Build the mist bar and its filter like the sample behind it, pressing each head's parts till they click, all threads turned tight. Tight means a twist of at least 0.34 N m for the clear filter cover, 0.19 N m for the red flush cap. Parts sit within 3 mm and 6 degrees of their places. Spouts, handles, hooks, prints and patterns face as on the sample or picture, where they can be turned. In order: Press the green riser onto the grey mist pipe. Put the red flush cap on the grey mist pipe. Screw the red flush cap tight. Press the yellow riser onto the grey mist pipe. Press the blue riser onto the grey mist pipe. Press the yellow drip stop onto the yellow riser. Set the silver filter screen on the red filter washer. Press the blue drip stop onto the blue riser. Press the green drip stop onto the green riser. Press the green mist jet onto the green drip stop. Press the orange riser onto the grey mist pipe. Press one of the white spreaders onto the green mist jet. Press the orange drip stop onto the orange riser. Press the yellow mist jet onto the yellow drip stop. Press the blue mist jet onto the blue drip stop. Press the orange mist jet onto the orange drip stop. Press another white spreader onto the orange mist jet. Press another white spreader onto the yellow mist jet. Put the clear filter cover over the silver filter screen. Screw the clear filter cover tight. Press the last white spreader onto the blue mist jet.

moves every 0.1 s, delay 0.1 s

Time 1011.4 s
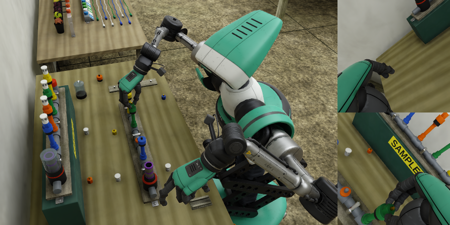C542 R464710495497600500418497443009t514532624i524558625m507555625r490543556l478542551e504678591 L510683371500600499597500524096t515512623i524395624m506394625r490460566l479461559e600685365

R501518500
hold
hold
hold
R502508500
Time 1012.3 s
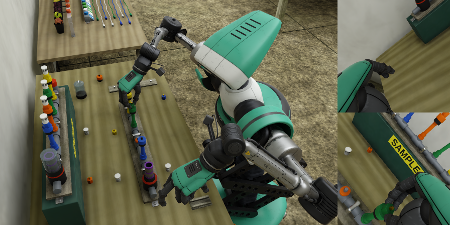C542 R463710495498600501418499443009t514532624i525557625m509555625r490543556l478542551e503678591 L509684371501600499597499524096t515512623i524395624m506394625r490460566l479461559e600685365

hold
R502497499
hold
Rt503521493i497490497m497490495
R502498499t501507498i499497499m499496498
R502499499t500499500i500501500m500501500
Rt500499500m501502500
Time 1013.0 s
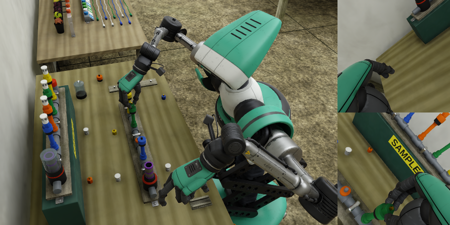C542 R464710495498600501418499443010t514532624i524558625m507555625r490543556l478542551e503678591 L510684371501600499597500524096t515512623i524395624m506394625r490460566l479461559e600685365

R501497500t500498500i500502500m501502500
R501490500t500498500i500502500m501502500
R501482502t501495500i500505500m501507500r500499501l500499501
R500479510t501491500i500511500m500515499r500497503
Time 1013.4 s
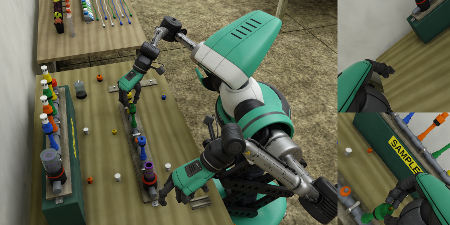C542 R464708495498600500418499442016t514529624i525561625m509559625r490543556l478542551e503678591 L510684371501600499597500524096t515512623i524395624m506394625r490460566l479461559e600685365

R499481521t501493500i499510500m498513500r500498506l501498505
R498489535t500496500r500499504l500499503e521508524
R497497546m498502500r500500503l500499503
R497502552499500500500m499500500r500500502l500499504
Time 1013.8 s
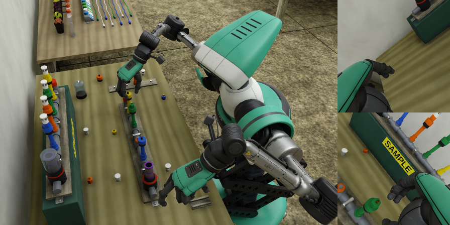C542 R463701503498600500418499443035t515522624i524571625m508572625r490540561l478540555e508678595 L510684371501600499597500524096t515512623i524395624m506394625r490460566l479461559e600685365

R497504553
R497507552t500501500r500500502l501500504
R497510550r500500502l501500502
R497514550r500500502
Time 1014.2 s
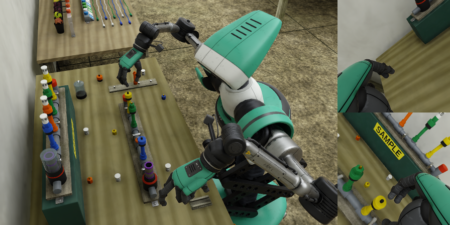C542 R462703525498600499418497442035t515521624i524572625m507572625r490540563l478539558e522689607 L510684371501600499597500524096t515512623i524395624m506394625r490460566l479461559e600685365

R497516550r500500502
R497517550r500500502
R496517549500500500500
R496517549e529519505
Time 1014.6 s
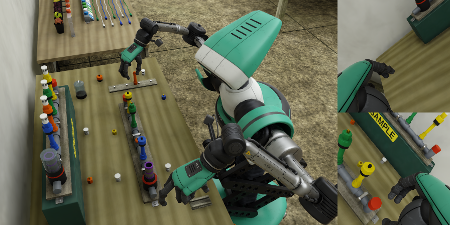C542 R461709546498600499418498442035t515522624i524572625m507572625r490540565l479539560e536698613 L510684371501600499597500524096t515512623i524395624m506394625r490460566l479461559e600685365

R497518548e527519503
R497518547e522515502
R497517545e520511501
R498518539e518510501
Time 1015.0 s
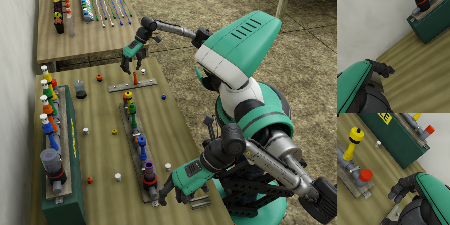C542 R460718568498600498418497442035t515522624i524572625m507572625r490540566l479539560e549706615 L510683371501600499597500524096t515512623i524395624m506394625r490460566l479461559e600685365

R498515531e513508500
R499512522500500500500
R499508515
R500504508
